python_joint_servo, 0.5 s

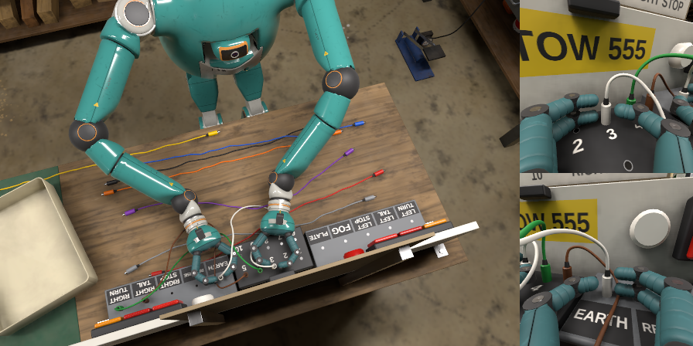R joints 82 57 -81 84 -39 -43 -148, 758 -195 62, 98 19 0, 19 -98 7, 19, tips 0 -18 130, 12 18 130, -12 18 131. L joints 108 25 -112 65 -19 -46 -134, 768 -60 64, 93 -37 -7, -38 -93 -3, 19, tips 0 19 129, 12 -18 131, -12 -18 130. Torso joints 418. Base. Camera 879 -145 1110, -33 11 -94, 29 96 1
right.servo_j([1.433, 0.990, -1.413, 1.472, -0.677, -0.756, -2.579])
right.gripper.move(0.019)
right.move_thumb(0.000, -0.018, 0.130)
right.move_index(0.012, 0.018, 0.130)
right.move_middle(-0.012, 0.018, 0.131)
left.servo_j([1.892, 0.438, -1.950, 1.134, -0.323, -0.802, -2.340])
left.gripper.move(0.019)
left.move_thumb(0.000, 0.019, 0.129)
left.move_index(0.012, -0.018, 0.131)
left.move_middle(-0.012, -0.018, 0.130)
torso.move(0.418)
base.move(0.000, 0.000, 0.000)

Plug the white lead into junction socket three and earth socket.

right.servo_j([1.435, 1.237, -1.418, 1.742, -0.688, -0.616, -2.572])
right.gripper.move(0.022)
right.move_thumb(0.000, -0.020, 0.130)
right.move_index(0.012, 0.018, 0.131)
right.move_middle(-0.012, 0.019, 0.131)
left.servo_j([1.965, 0.699, -1.961, 1.492, -0.468, -0.751, -2.290])
left.gripper.move(0.022)
left.move_thumb(0.000, 0.021, 0.129)
left.move_index(0.012, -0.019, 0.131)
